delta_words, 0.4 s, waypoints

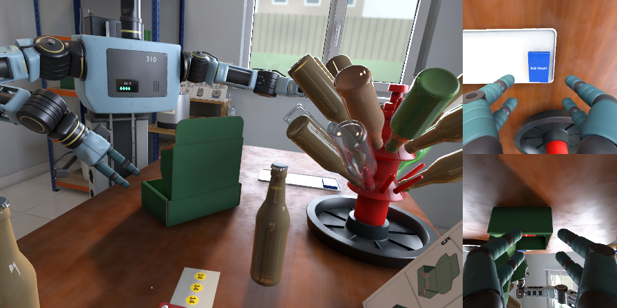R -240 275 695, 55 70 45, -63 0 78, 46, tips 19 -31 131, 19 31 131, -19 31 131, -19 -31 131. L 371 287 980, -3 99 -11, 98 0 -21, 67, tips 18 41 131, 19 -42 131, -19 -41 131, -19 41 131. Base. Camera 1136, 2 29 96, 100 -7 0

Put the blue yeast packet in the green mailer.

R right 0 open 1t500500500i500501500m500501500r500499500 L left 2 down 57 away 3 tipaway 2 cw 1 tipright 2 close 14t500492500i500508500m500508500r500492500
